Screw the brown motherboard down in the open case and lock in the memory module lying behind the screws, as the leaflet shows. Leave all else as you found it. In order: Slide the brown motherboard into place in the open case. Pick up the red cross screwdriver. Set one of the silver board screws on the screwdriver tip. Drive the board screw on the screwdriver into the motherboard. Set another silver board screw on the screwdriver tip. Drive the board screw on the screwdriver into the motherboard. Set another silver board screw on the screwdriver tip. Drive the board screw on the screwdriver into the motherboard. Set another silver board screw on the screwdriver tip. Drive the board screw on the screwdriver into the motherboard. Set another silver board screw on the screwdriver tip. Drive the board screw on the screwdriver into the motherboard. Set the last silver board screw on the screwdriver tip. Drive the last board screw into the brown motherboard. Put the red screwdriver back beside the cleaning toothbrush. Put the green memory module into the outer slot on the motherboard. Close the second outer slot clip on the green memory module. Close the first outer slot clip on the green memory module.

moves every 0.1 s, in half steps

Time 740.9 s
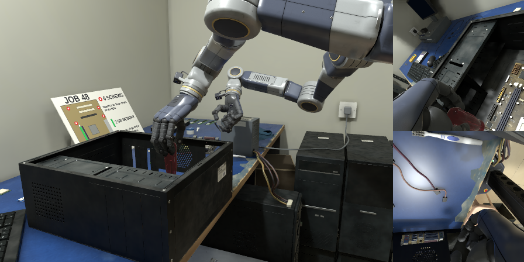C513 R520560528436524427550585484008t518531606i518563608m507544574r490540566l479539559e608539537 L485557439500600498585501553022t515470624i522435625m504432625r488441620l472435609e520480381

L504500497500584500500
L505500496500584500500e503482425
L505500496502584501500
L503500495502582501500e509496421
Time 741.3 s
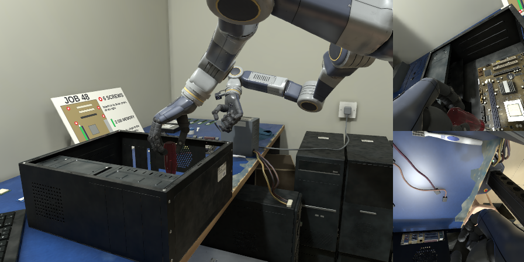C513 R520560528436524427550585484008t518531606i518563608m507544574r490540566l479539559e608538537 L485557439499600499600501490022t515470624i522435625m504432625r488441620l472435609e521475364

L503500495500582500500
L503500495501576498500e512506438
L502500496501570498500e511500456
L500500496500564500500
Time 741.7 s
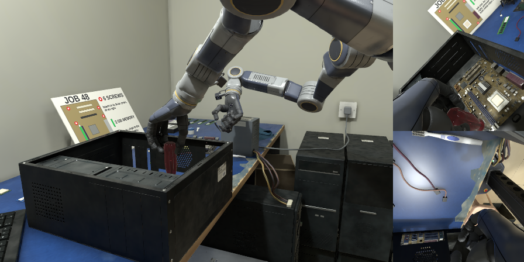C513 R520560528436524427550585484008t518531606i518563608m507544574r490540566l479539559e608539537 L486557439499600499577500436022t516470624i522435625m504432625r488441620l472435609e523475351

L498500495502560501500
L498500495501558498500
L498500495500560500500e494598468
L502500496500566500500e494622481
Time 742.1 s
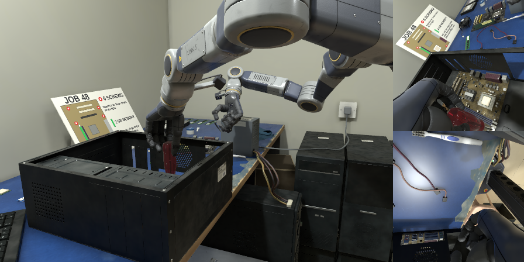C513 R520560528436524427550585484008t518531606i518563608m507544574r490540566l479539559e608538537 L486557439499600500541501409022t515470624i522435625m504432625r488441620l472435609e523489343

L501500494500570500500t505463482
L501500494500576500500
L502500496499582502500
L501500498499586502500
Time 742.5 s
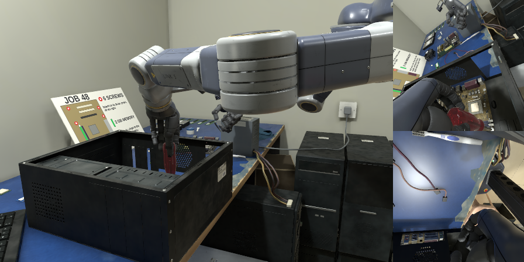C513 R520560528436524427550585484008t518531606i518563608m507544574r490540566l479539559e608539538 L486557438499600501484501401022t516470624i522435625m504432625r488441620l472435609e521506348

L499500497499586502500e479504588
L500500496499586502500
L500500496499576502500
L501498498497546501500
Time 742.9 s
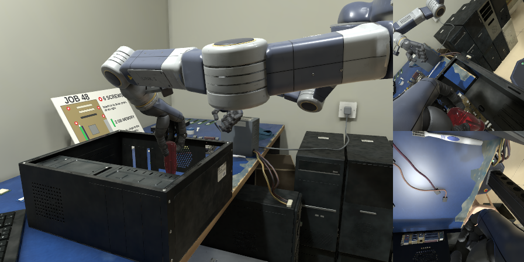C513 R519560528436524427550585484008t518531606i518563608m507544574r490540566l479539559e608538537 L485557438500600502429502429022t516470624i522435625m504432625r488441620l472435609e518506367

hold
hold
L503498495
hold
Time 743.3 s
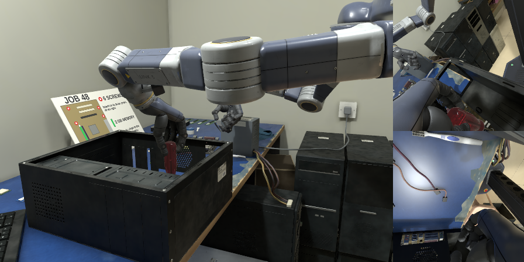C513 R520560528436524427550585484008t518531606i518563608m507544574r490540566l479539559e608539537 L485557438500600501425501434022t516470624i522435625m504432625r488441620l472435609e518505370

hold
L501492498
L501484498500492500500
L504478497500456500500e501490446
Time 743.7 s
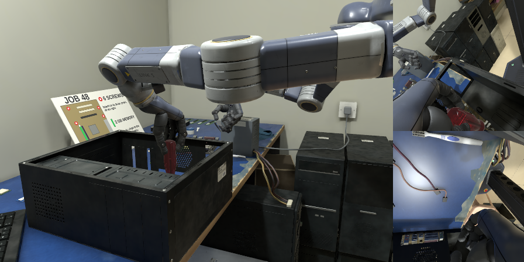C513 R519560528436524427550585484008t518531606i518563608m507544574r490540566l479539559e608538537 L485556438500600501426501432022t516470624i522434625m504432625r488441620l472435609e517505369

L504474497499418502500
L505474496502402501500
L505476498502400501500e523482408
L506486501502408501500e520456431
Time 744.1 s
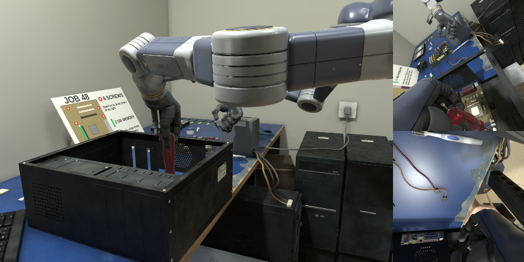C513 R520560528436524427550585484008t518531606i518563608m507544574r490540566l479539559e608539537 L485551438499600499486499401022t516470624i522434625m504432625r488441620l472435609e521502348

L505494503502416501500e516434456
L504498502503422499500
L502498501503430499500
L502496501502434501500e505424516
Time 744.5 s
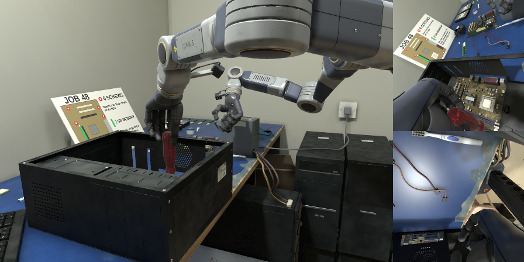C513 R520560528436524427550585484008t518531606i518563608m507544574r490540566l479539559e608539538 L486550439499600500544500410022t516470624i522434625m504432625r488441620l472435609e524487342

L503498499500434500500e504416536
L504498500500434500500e503426547
L504500502502434501500
L502498501502428501500e495470556
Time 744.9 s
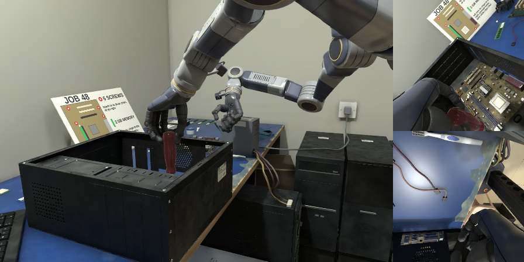C513 R520560528436524427550585484008t518531606i518563608m507544574r490540566l479539559e608538537 L486550439499600499581501442022t516470624i522434625m504432625r488441620l472435609e524472351

L498498499501414498500
L497498501500402500500e489492591
L500498500500398500500
L500498500500398500500e492514597
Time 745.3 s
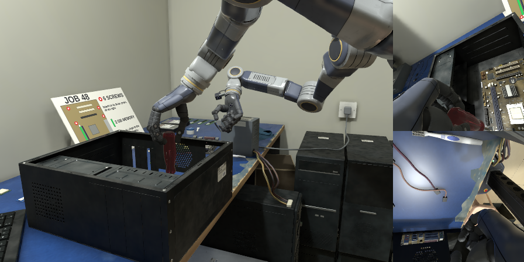C513 R519560528436524427550585484008t518531606i518563608m507544574r490540566l479539559e608539537 L485550439499600499600501509022t516470624i522434625m504432625r488441620l472435609e522470369

L501500498500398500500
L502500496500396500500e499534592
L503502495501396498500
L502504496499398497500e508550585
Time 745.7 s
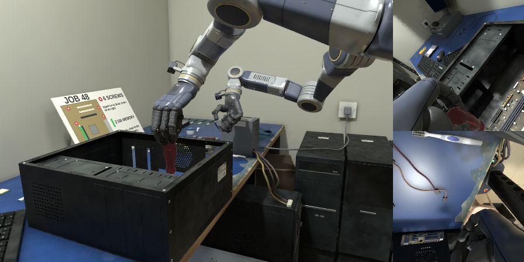C513 R520560528436524427550585484008t518531606i518563608m507544574r490540566l479539559e608538537 L484550439499600499564501577022t516470624i522434625m504432625r488441620l472435609e522477388

L502512496499398497500
L503518495500412500500
L505520496500452500500
L502516496500486500500
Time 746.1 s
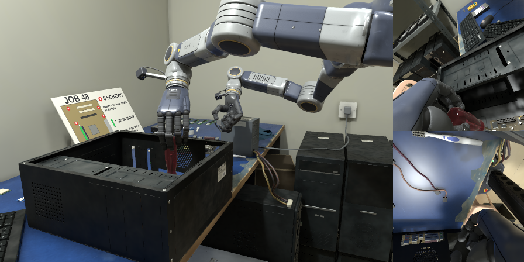C513 R519560528436524427550585484008t518531606i518563608m507544574r490540566l479539559e608539537 L484554439501600498509502600022t516470624i522434625m504432625r488441620l472435609e524487401

L502510496t503463483
L503506495
hold
hold
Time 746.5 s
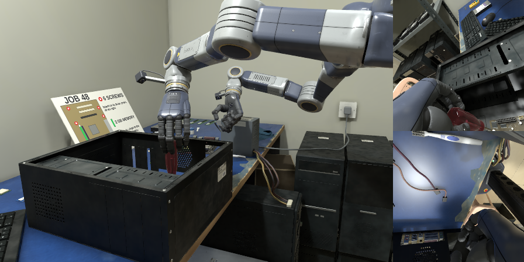C513 R520560528436524427550585484008t518531606i518563608m507544574r490540566l479539559e608539537 L484555439500600498508502600022t516470624i522434625m504432625r488441620l472435609e524489401

L503502499
L503504499
L502504496
L502502496
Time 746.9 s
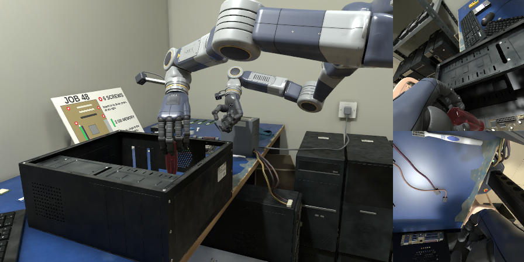C513 R520560528436524427550585484008t518531606i518563608m507544574r490540566l479539559e608539537 L484556439500600498509502600022t516470624i522435625m504432625r488441620l472435609e524489401

L502502496
L502502496
hold
hold
L504502497500536500500e496476482
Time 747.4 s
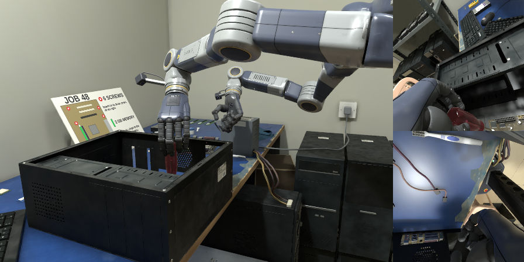C513 R520560528436524427550585484008t518531606i518563608m507544574r490540566l479539559e608539537 L484557439500600498509502600022t516470624i522435625m504432625r488441620l472435609e524490401

L504502500500572500500
L505502498500584500500
L505502496500584500500e491462443
L505502496500584500500
